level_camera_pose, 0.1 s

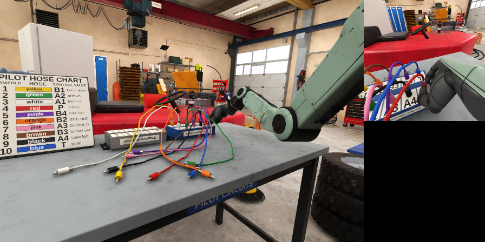R 147 188 982, -62 78 4, 4 -2 100, 3, tips 25 40 128, 24 69 130, 8 55 76, -14 52 67. Camera 1100, 1 18 98, 100 -4 0
R537547496438578504504498600003t500500500i500500500m500500500r500500500

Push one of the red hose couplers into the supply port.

R536551495438578503504499600000t502523487i505479486r500500499
